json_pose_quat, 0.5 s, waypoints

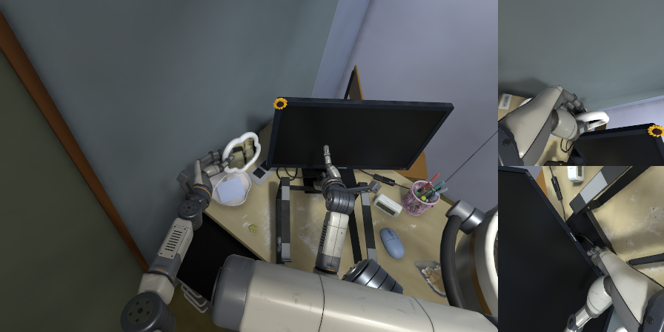R 366 -534 226, 83 -56 5, -12 -27 -96, 96, tips 15 -36 106, 21 130 107, 4 131 108, -13 131 104, -31 125 83. L 546 -277 280, -6 -100 0, -94 5 33, 12, tips 14 -32 124, 20 -58 123, 4 -61 125, -13 -63 122, -27 -64 109. Camera 117 101 1038, 39 -43 -81, -68 -73 6
{"right": {"position": [0.366, -0.534, 0.226], "rotation": [0.245, -0.407, 0.554, -0.683], "gripper": 0.096, "thumb": [0.015, -0.036, 0.106], "index": [0.021, 0.130, 0.107], "middle": [0.004, 0.131, 0.108], "ring": [-0.013, 0.131, 0.104], "little": [-0.031, 0.125, 0.083]}, "left": {"position": [0.546, -0.277, 0.280], "rotation": [0.589, 0.565, -0.424, 0.392], "gripper": 0.012, "thumb": [0.014, -0.032, 0.124], "index": [0.020, -0.058, 0.123], "middle": [0.004, -0.061, 0.125], "ring": [-0.013, -0.063, 0.122], "little": [-0.027, -0.064, 0.109]}}

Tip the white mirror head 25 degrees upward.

{"right": {"position": [0.367, -0.534, 0.226], "rotation": [0.244, -0.408, 0.552, -0.685], "ring": [-0.013, 0.131, 0.105]}, "left": {"position": [0.549, -0.276, 0.274], "rotation": [0.610, 0.593, -0.388, 0.355], "gripper": 0.000, "thumb": [0.019, -0.057, 0.114], "index": [0.020, -0.056, 0.122], "middle": [0.004, -0.055, 0.123], "ring": [-0.013, -0.059, 0.121], "little": [-0.028, -0.059, 0.109]}}
